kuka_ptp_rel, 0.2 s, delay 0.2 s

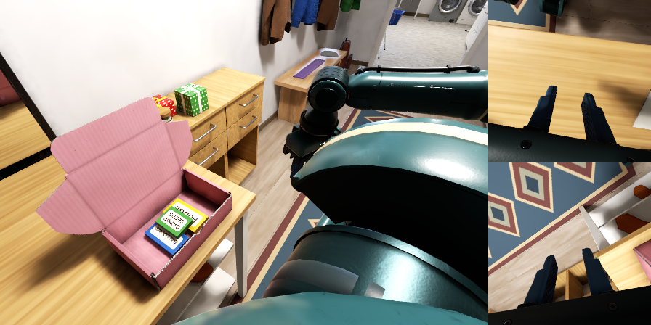R joints 78 119 -83 137 89 -80 34, 225 -442 944, 7 -2 -100, 27 96 0, 34. L joints 100 64 -103 132 90 -83 68, 335 228 940, 1 -1 -100, 0 100 -1, 33. Torso joints 382. Base. Head -50 42. Camera 84 -64 1317, 48 -57 -67, -77 -64 0

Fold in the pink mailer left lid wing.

R: PTP_REL {A1 0.03, A2 0.09, A3 0.04, A4 0.12, A5 0.01, A6 -0.03, A7 0.03}
L: PTP_REL {A1 0.02, A2 0.12, A3 0.00, A4 0.10, A5 -0.02, A6 0.01, A7 -0.02}
SET_base({forward 6.2, left -28.1, turn_left -4.96})
